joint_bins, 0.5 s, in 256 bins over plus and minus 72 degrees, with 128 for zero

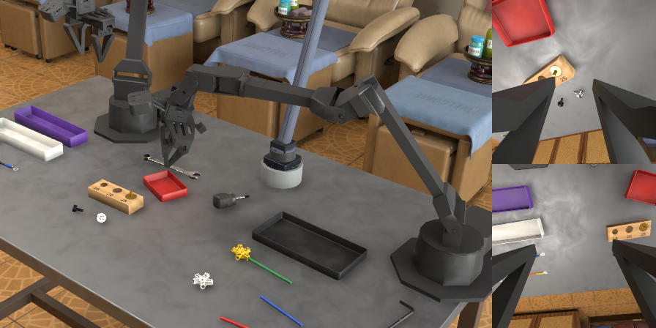R joints 28 -21 98 -1 103 29, 272 -360 292, 0 -1 -100, 2 100 -1, 66. L joints 65 39 48 0 74 30, 311 -75 146, 14 -29 -95, 59 79 -16, 32. Camera 1241 920 869, -68 -56 -47, -65 76 4

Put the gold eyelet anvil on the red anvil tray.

128 128 128 128 128 128 255 130 135 142 127 76 80 110
